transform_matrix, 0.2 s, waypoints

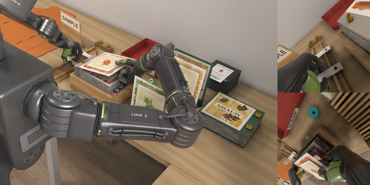R 465 -65 917, -2 99 -12, 0 -12 -99, 3, tips 15 36 125, 24 54 126, 7 54 125, -10 40 66, -22 39 59. L 491 207 796, 0 0 -100, -100 0 0, 9, tips 17 -30 107, 18 -62 109, 6 -45 63, -10 -43 56, -22 -41 51. Base. Camera -381 -715 1632, 66 43 -62, 59 -80 7
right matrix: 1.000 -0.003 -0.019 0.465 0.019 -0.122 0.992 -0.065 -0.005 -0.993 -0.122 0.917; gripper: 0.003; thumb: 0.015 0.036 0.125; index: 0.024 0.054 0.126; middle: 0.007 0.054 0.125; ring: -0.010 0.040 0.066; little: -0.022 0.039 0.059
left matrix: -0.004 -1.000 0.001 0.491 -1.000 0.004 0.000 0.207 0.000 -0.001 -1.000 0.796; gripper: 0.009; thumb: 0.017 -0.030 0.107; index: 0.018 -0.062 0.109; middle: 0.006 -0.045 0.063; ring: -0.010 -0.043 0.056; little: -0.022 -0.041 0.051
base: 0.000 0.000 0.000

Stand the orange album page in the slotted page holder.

right matrix: 1.000 -0.001 -0.019 0.467 0.019 -0.088 0.996 -0.064 -0.003 -0.996 -0.087 0.919; gripper: 0.000; thumb: 0.017 0.053 0.118; index: 0.022 0.046 0.123; middle: 0.006 0.049 0.122; ring: -0.010 0.040 0.063; little: -0.021 0.040 0.056
left gripper: 0.000; thumb: 0.017 -0.036 0.104; index: 0.020 -0.053 0.105; ring: -0.010 -0.044 0.056; little: -0.021 -0.041 0.051
